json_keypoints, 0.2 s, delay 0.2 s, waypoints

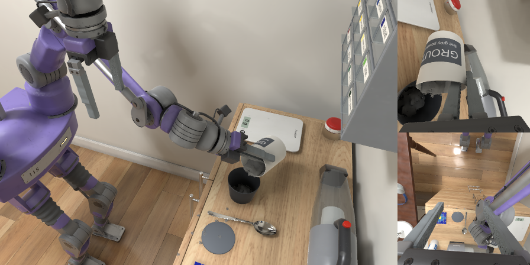R 406 -79 1178, 0 0 -100, 0 100 0, 80. L 732 77 949, 79 35 -51, 58 -16 80, 9. Camera 725 -440 1527, -24 67 -70, 94 34 0
{"right": {"points": [406.3, -79.1, 1297.7, 406.4, -129.1, 1177.7, 406.4, -29.1, 1177.7]}, "left": {"points": [637.5, 35.5, 1010.3, 740.6, 75.2, 961.2, 723.4, 79.8, 937.7]}}

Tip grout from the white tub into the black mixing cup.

{"right": {"points": [406.3, -79.1, 1297.7, 406.3, -129.1, 1177.7, 406.3, -29.1, 1177.7]}, "left": {"points": [642.8, 65.6, 1022.4, 743.7, 95.5, 963.2, 728.7, 93.0, 942.1]}}
